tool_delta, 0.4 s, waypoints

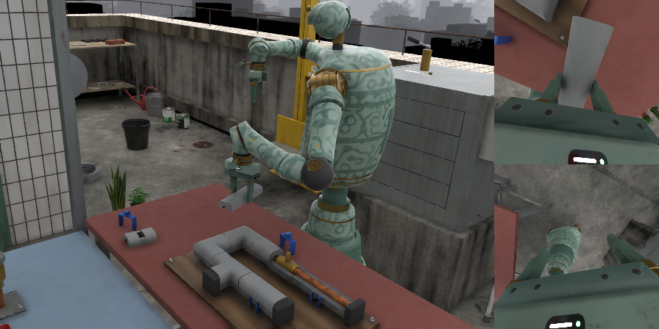R 56 463 2034, 0 100 0, 27 0 96, 110. L 3 651 1404, 1 100 1, -83 0 56, 51. Base. Camera 768, 1 36 93, 100 -3 0

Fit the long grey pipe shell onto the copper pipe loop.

R500500500500500500500 L580379486500500451497 B500500500
